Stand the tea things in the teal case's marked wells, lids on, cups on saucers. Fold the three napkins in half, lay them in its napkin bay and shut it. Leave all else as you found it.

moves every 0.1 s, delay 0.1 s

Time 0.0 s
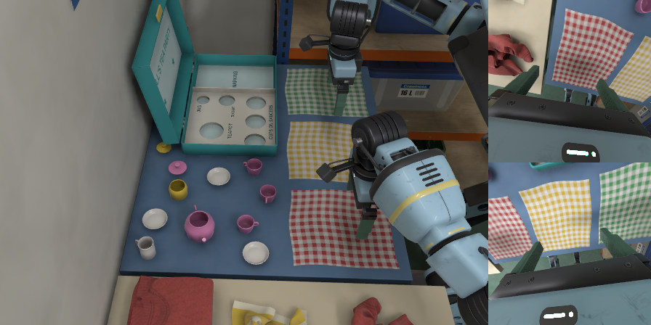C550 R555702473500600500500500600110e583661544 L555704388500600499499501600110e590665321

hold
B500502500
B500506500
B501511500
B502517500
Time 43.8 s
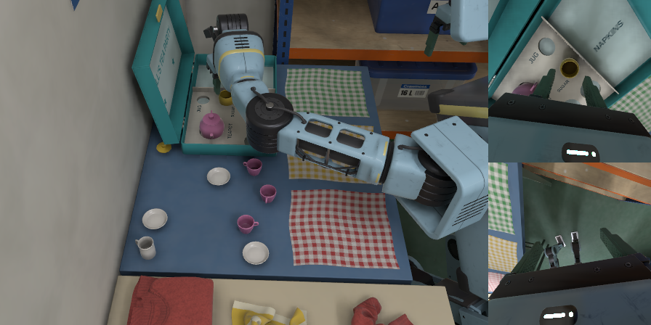C550 R637702523500600500591500542110e712661528 L488725508492599515589500546053e512679426

L499499499
L497493491500496501500
L494487482501492501497
L490484471502489501500
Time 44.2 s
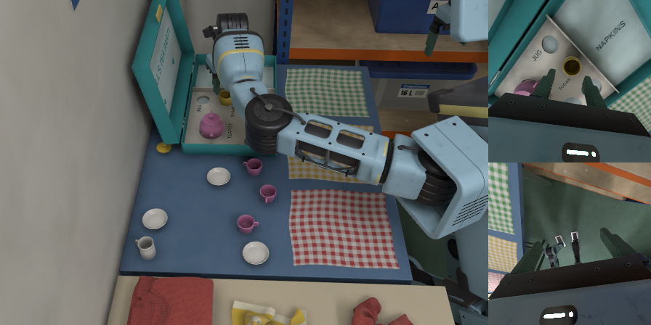C550 R637702523500600500591500542110e712661528 L487723506491598515587500550053e512679424

L487485463501488501500
L486492459501490500500
L486498458501494500500e492498460
L486501456500495500500
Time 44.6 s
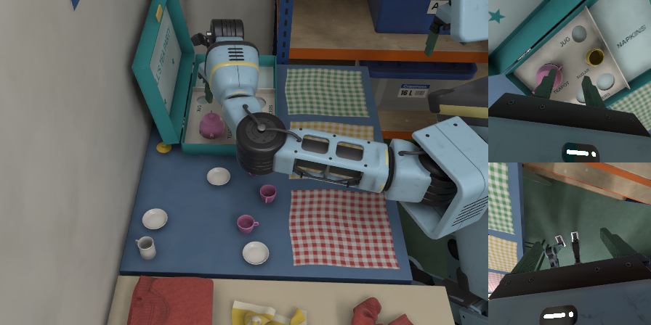C550 R637702523500600500591500542110e712661528 L482718490487598516578500563050e507678410

L486500455500495500500
L485500454500495500500
L485501453500495500500
L485501453500495500500
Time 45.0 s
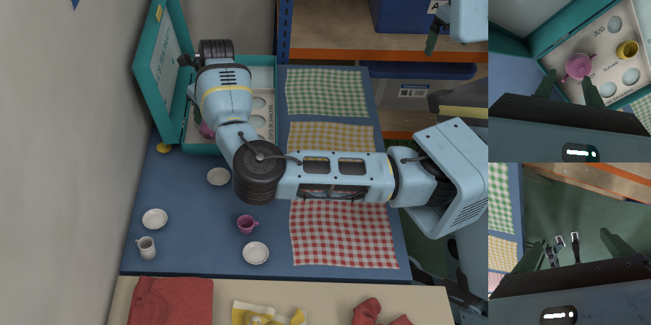C550 R637702523500600500591500542110e712662528 L475718470485598515573501568050e506678391

L484500453501495500500
L484500452501495500500
L484500452500495501500
L484501453500495501500
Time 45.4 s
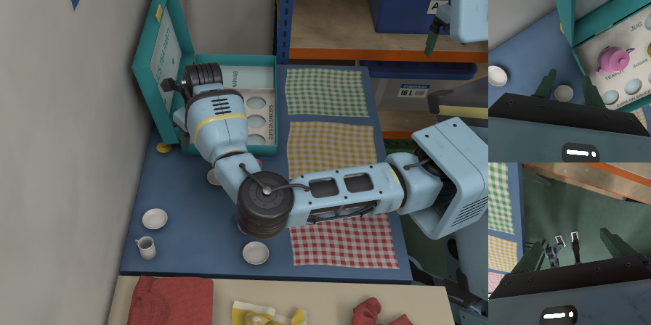C550 R637702523500600500591500542110e712662528 L468718449483597515567500574050e508679374

L484501452500495500500
L484501452500495500500
L484500453501495501500
L485500454501495501500
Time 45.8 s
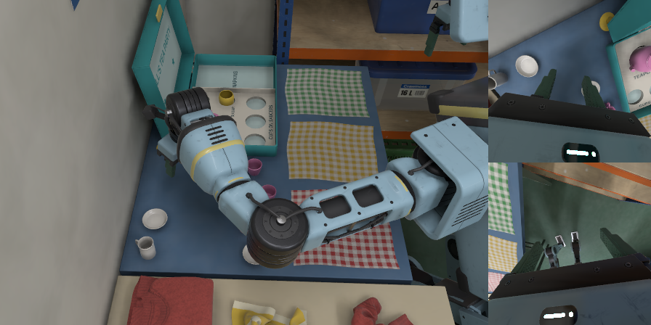C550 R637702523500600500591500542110e712662528 L461718428481597514562500579050e513680359

L485501454500495500500
L485501454500495500500e512503479
L485501455500495501500e512505481
L485501457500495501500
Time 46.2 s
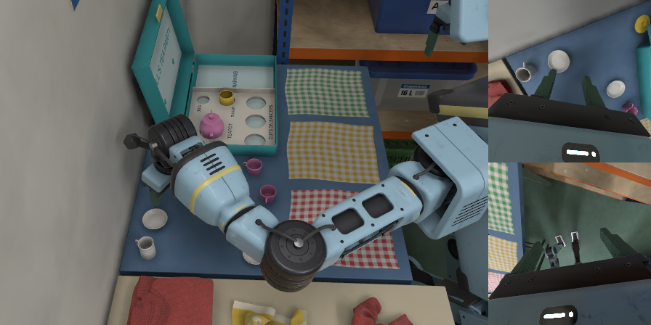C550 R637702523500600500591500542110e712662528 L454718408479597514556500583050e519680348

L486503459500495501500
L488507464
L490512469500499500500
L492514477500499500500
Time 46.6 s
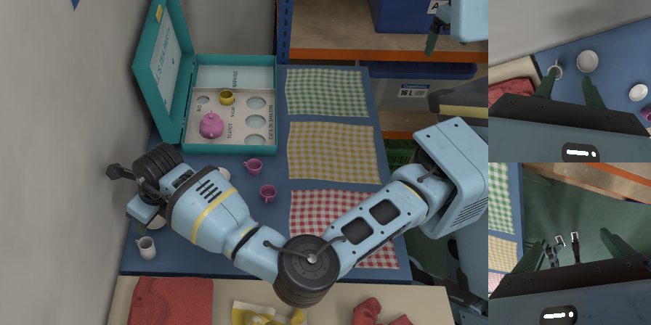C550 R637702523500600500591500542110e712661528 L449721392478597513551500586050e523681342

L495513484
L498508491
hold
hold
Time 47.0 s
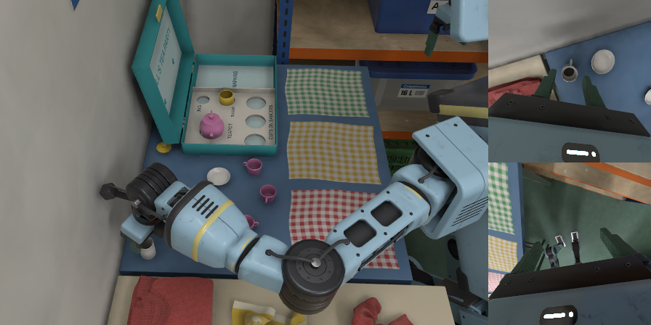C550 R637702523500600500591500542110e712661528 L447725386478597513551500586050e525681340

hold
L499503500
L499506500
L500509500
L500511500
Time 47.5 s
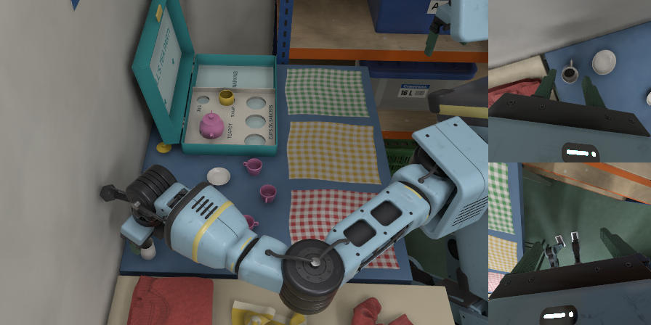C550 R637702523500600500591500542110e712661528 L447727386478597513551500586050e525681340

L499512500
L498511500
L498508501
L498506501
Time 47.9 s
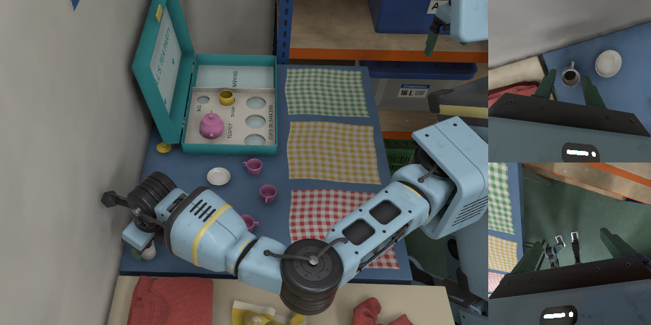C550 R637702523500600500591500542110e712661528 L446732386478597513551500586050e525681340

hold
hold
hold
L500500500500500500497
hold
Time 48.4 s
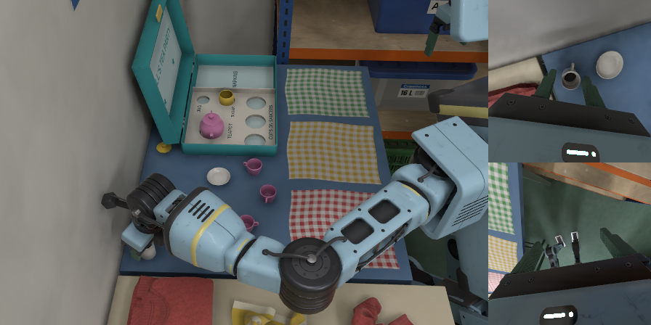C550 R637702523500600500591500542110e712661528 L446733386478597513551500586050e525681340

L500500500500500500497
hold
L500500500500500500497
hold
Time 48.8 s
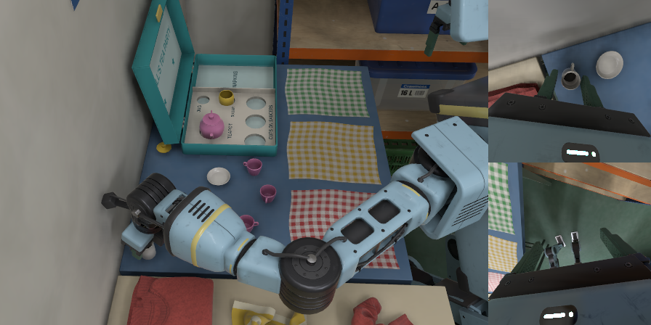C550 R637702523500600500591500542110e712661528 L446733386478597513551500586044e525681340

L500500500500500500497
hold
L500500500500500500497
hold
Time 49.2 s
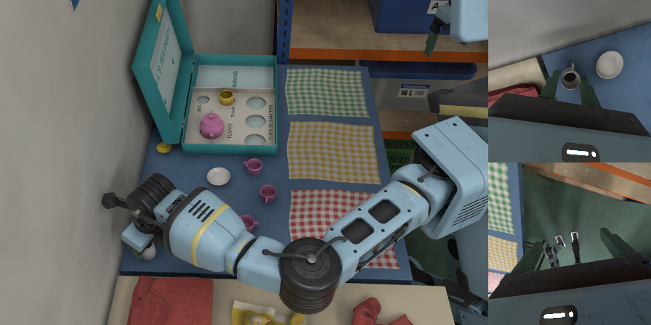C550 R637702523500600500591500542110e712661528 L446733386478597513551500586038e525681340

L500500500500500500497
hold
L500500500500500500497
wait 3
L500489500e500503500
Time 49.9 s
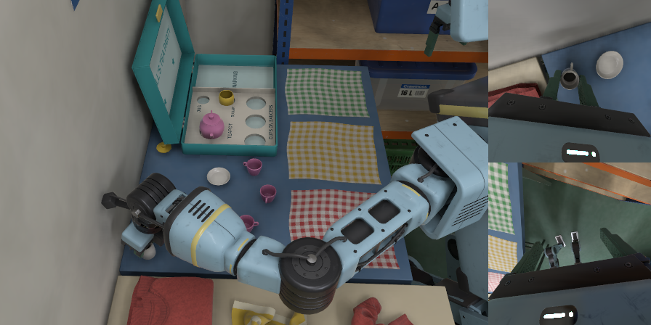C550 R637702523500600500591500542110e712661528 L446733386478597513551500586033e525681340

L500477501
L501468504
L501464508
L503465518500499500500
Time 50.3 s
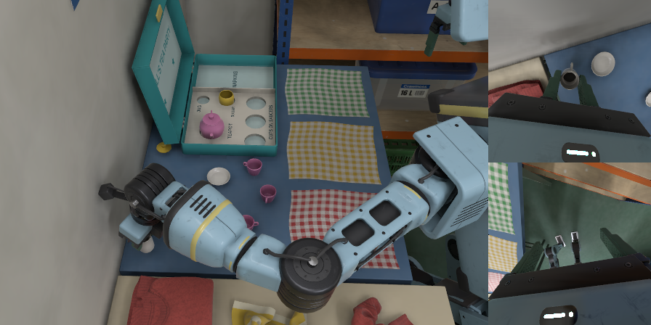C550 R637702523500600500591500542110e712661528 L446724387478597513551500586033e524681341

L505470528
L508482534500499500500
L510493536500499500500
L513499537500499500500
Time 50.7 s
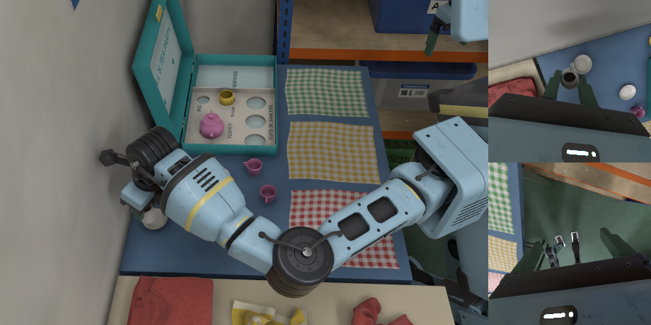C550 R637702523500600500591500542110e712661528 L448712397477597513549500587033e520679346

L516500538
L519500539
L520499539500499499500
L521499540
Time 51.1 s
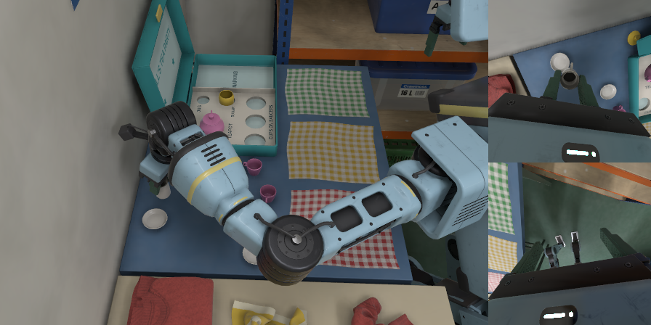C550 R637702523500600500591500542110e712661528 L455711414477596512549500587033e517679351

L521500541
L520500542
L519500542500499500500
L517500542
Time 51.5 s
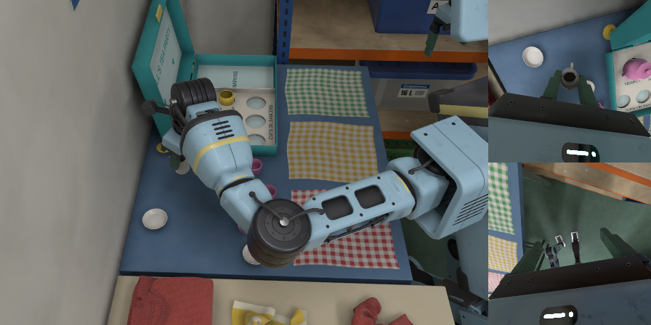C550 R637702523500600500591500542110e712661528 L464711431477597512548500588033e513678360

L514500542
L510500541
L506499541501499500500e491497534
L502499542e492495537
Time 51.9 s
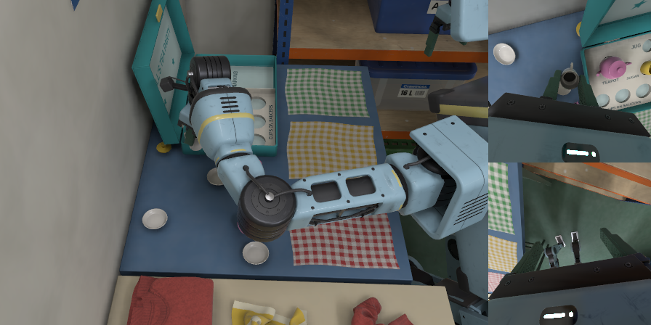C550 R637702523500600500591500542110e712661528 L470711449477597512547500588033e508679373

L500499543e494495541
L498500545e496496544
L497500546
L497500545500500501500
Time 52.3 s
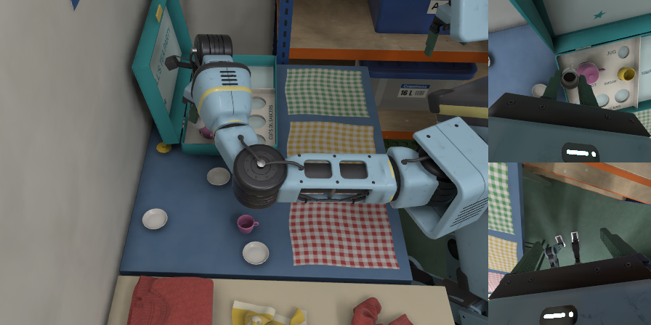C550 R637702523500600500591500542110e712661528 L470711468478597512546500589033e506677391

L497500545
L497500545
L496500543
L497499540
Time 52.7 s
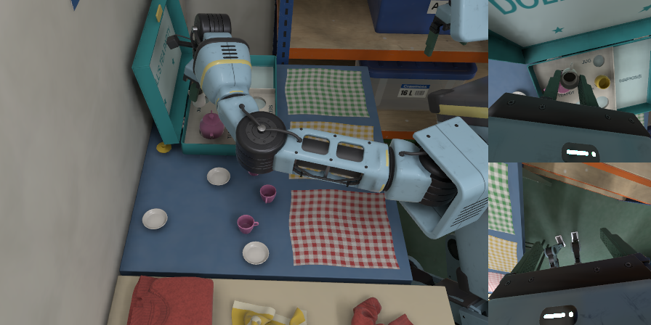C550 R637702523500600500591500542110e712661528 L469711488478597512546500589033e508676411

L498501537
L500510534501500502500
L502520531
L501527521
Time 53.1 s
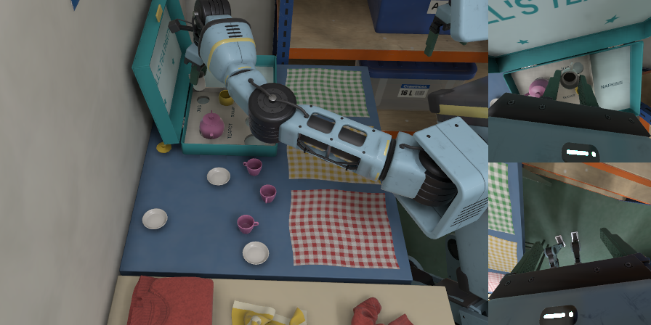C550 R637702523500600500591500542110e712661528 L469713505478597512546500589033e514675430

L501528512e505509510
L501525504
L500518501
L500511500
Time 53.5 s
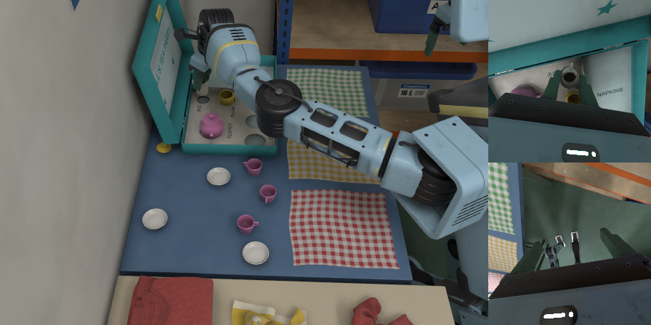C550 R637702523500600500591500542110e712661528 L470725511477597512546500589033e517679436

hold
hold
hold
hold
hold
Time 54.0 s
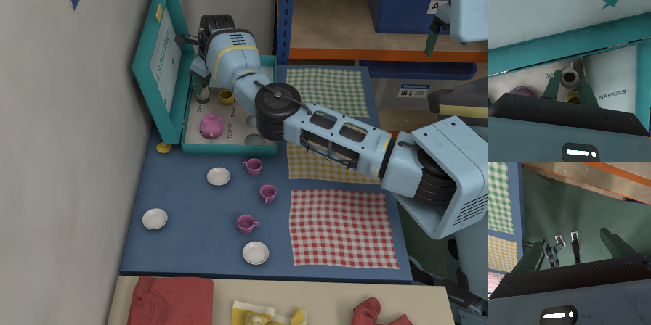C550 R637702523500600500591500542110e712661528 L470728511477596512546500589033e517680436

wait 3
L500501500
L501503499
L501505498
L500506499
L500506500
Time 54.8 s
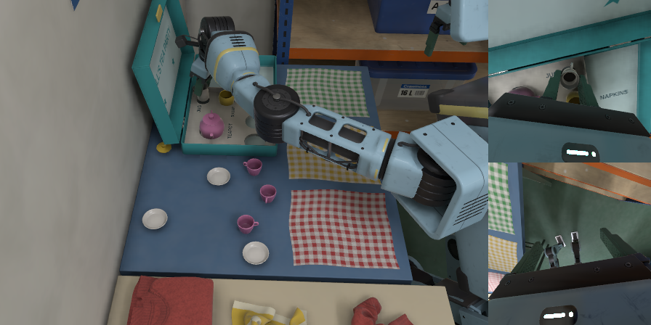C550 R637702523500600500591500542110e712661528 L470729511477596512546500589033e517681435

L500506500
L500506500
L500506500
L500505500
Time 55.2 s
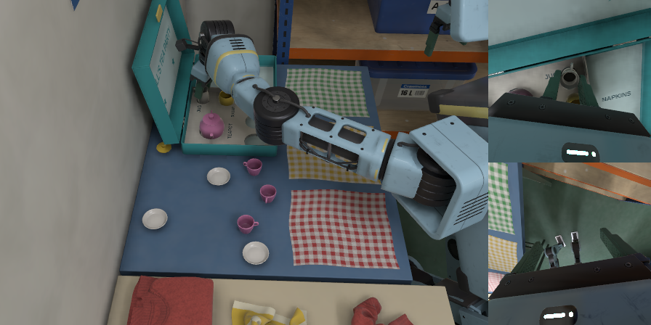C550 R637702523500600500591500542110e712661528 L470732511477596512545500589033e517682435

L500503500
L500502500
hold
hold
L500501500499500500510
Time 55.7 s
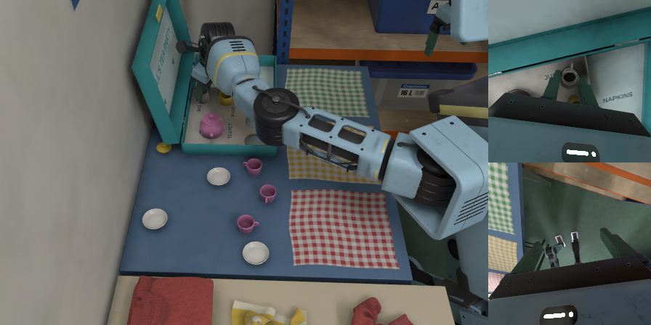C550 R637702523500600500591500542110e712661528 L470733511477596512545500589033e517683435

hold
hold
hold
L501497500
L502493499
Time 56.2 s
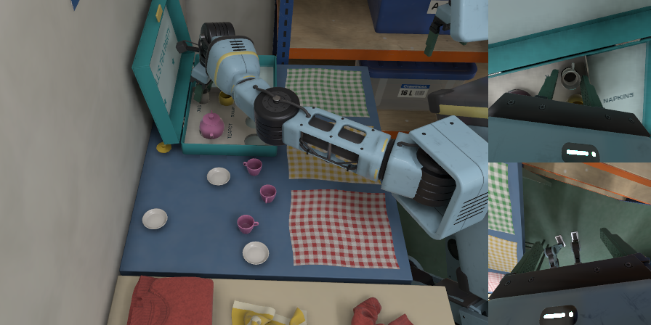C550 R637702523500600500591500542110e712661528 L470733511477597511546501589043e517683435

L503488498
L504483498
L504483498
L503488498
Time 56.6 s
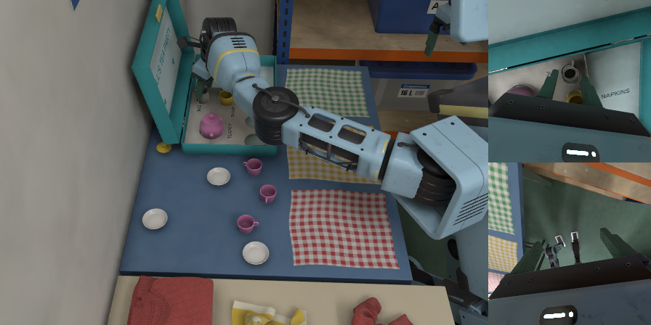C550 R637702523500600500591500542110e712661528 L471728510476596512545500589043e516681434

L501494499
hold
hold
hold
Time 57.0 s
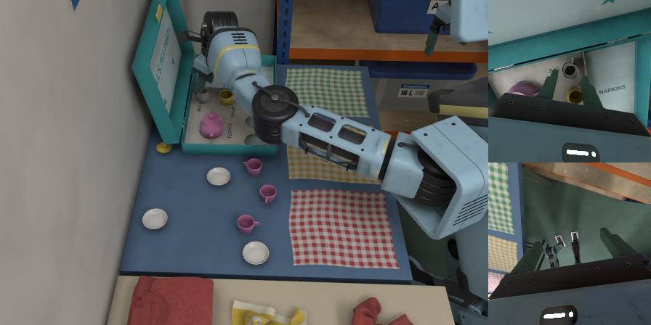C550 R637702523500600500591500542110e712661528 L472725510476597511545501589043e516680433

L498492491500500499513
L495485480500500498531
L493482468499499497500e488492471
L495486460498499496500e486492466
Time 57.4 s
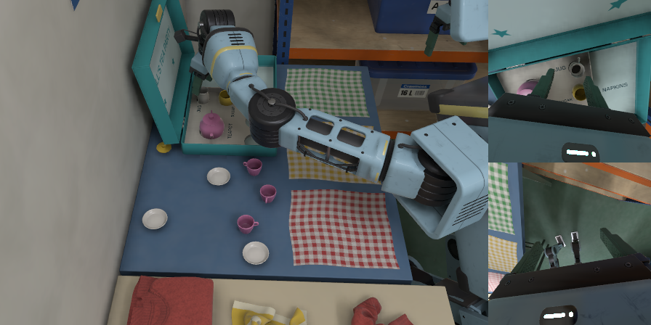C550 R637702523500600500591500542110e712661528 L471720504478597511545500589064e514679429

L499492455498499496500
L504499453499500497500
L507501451499500497500
L508502450499500497500
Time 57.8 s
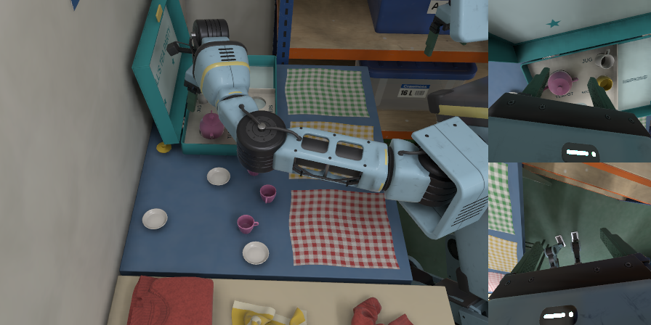C550 R637702523500600500591500542110e712662528 L471717484482598509545500589074e508678411

L508501450499500497500
L507501449499500497500
L505501451499500497500
L502502453499500497500
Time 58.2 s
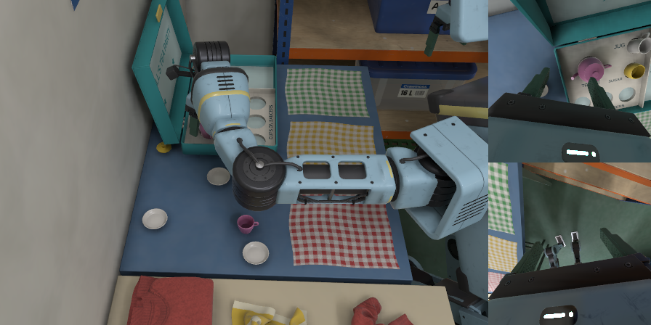C550 R637702523500600500591500542110e712662528 L473717462485598508545499590074e506679389

L495502455
L487503456499499499500
L477505457499499499500
L471506458499499498500
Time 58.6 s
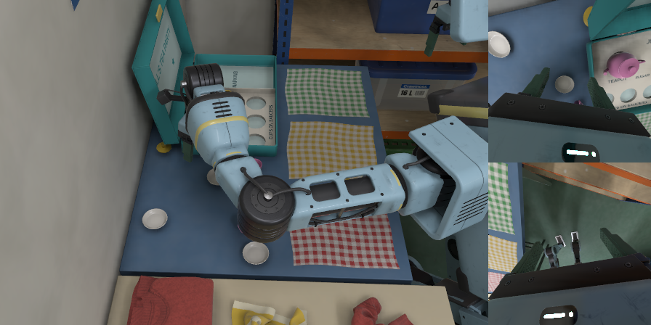C550 R637702523500600500591500542110e712662528 L470718443487599507544499590074e508680372

L467508459499498499500
L467509460
L470510459499499499500
L474511460499499499500
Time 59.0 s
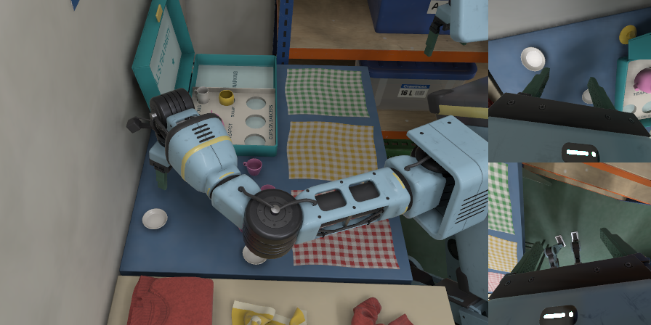C550 R637702523500600500591500542110e712662528 L456722425489599506542499591074e511680364

L482514464
L489516470
L494516476
L497513483
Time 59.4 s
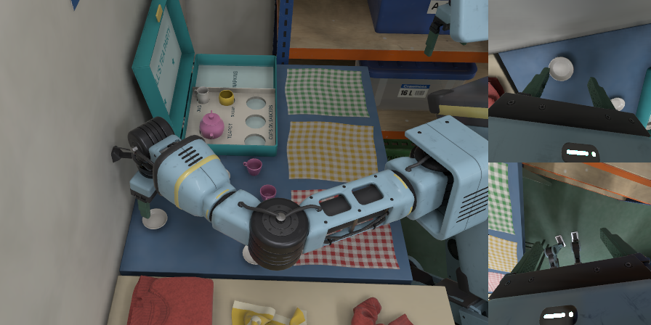C550 R637702523500600500591500542110e712662528 L449728411490599505542499591074e513679359

L499507491
hold
hold
hold
hold
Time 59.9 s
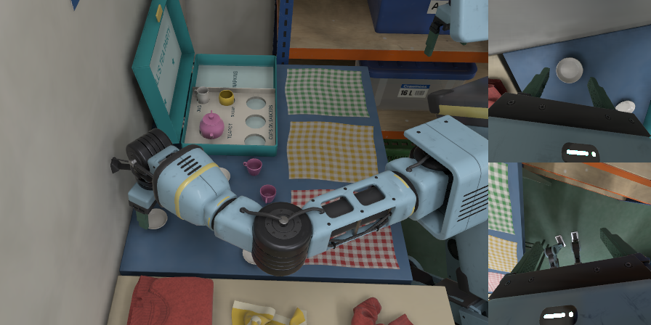C550 R637702523500600500591500542110e712662528 L448731407489599505542500591074e514679356

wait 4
L499504501
L499507501500499500500
L499510501
L499512500
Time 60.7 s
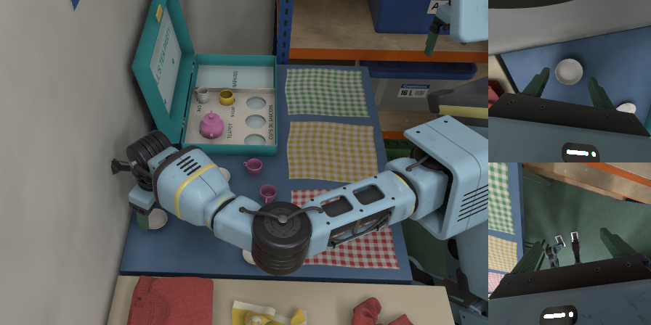C550 R637702523500600500591500542110e712662528 L448733408489599505541500591074e514679356

L498513500
L498513500
L499510501
L500506501
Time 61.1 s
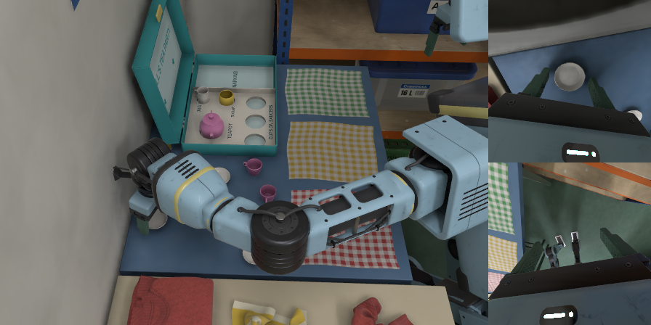C550 R637702523500600500591500542110e712662528 L447738408489599505541500591074e514679357

L500503500
L500501500
hold
L500500500500500500497
hold
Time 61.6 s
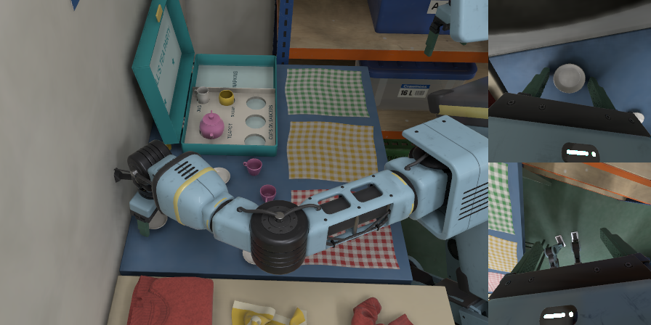C550 R637702523500600500591500542110e712662528 L447739408489599505541500591074e514680357

L500500500500500500497
hold
L500500500500500500497
hold
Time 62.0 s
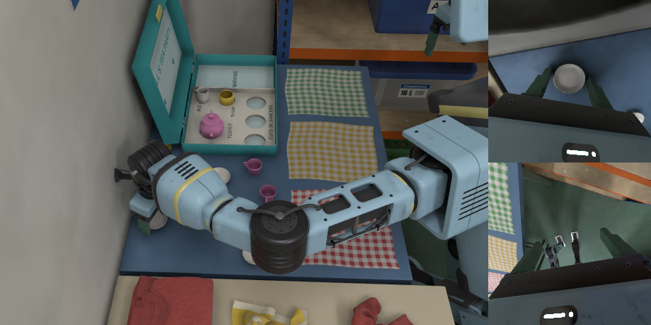C550 R637702523500600500591500542110e712662528 L447739408489599505541500591068e514680357

L500500500500500500497
hold
L500500500500500500497
hold
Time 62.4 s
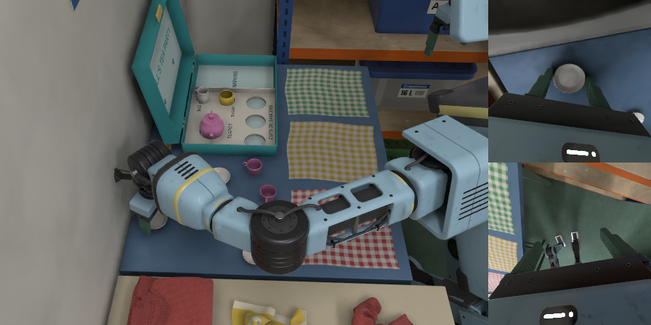C550 R637702523500600500591500542110e712662528 L447739408489599505541500591062e514680357

L500500500500500500497
hold
L500500500500500500497
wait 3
L500488501
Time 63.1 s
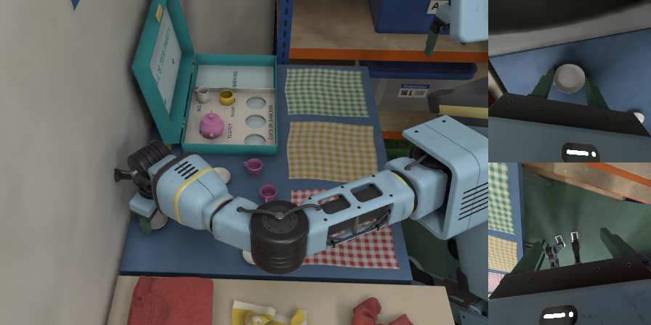C550 R637702523500600500591500542110e712662528 L447739408489599505541500591056e514680357

L501476502
L503469505500503501500
L505468509500507500500
L509472516500511500500
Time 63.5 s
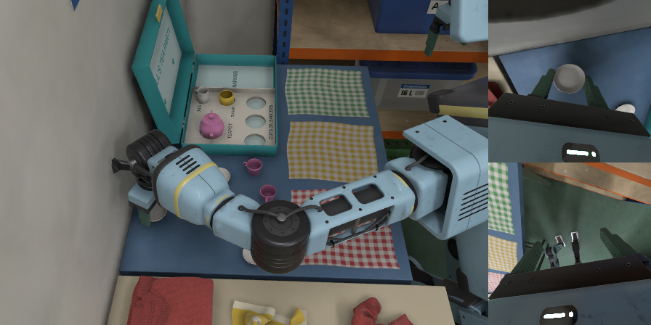C550 R637702523500600500591500542110e712662528 L448731409489599506543500590056e514679357

L514479524500514500500
L517488527499513500500
L520495527499509500500
L525499529500507500500
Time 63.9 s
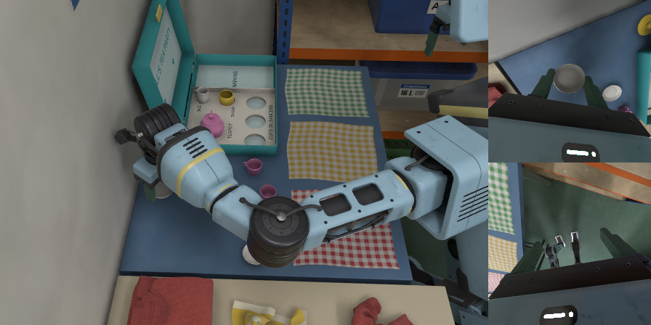C550 R637702523500600500591500542110e712662528 L454721418490599507558500581056e513679360

L529499530500506500500
L532499532500506499500
L533499533501506499500
L535500534500506500500
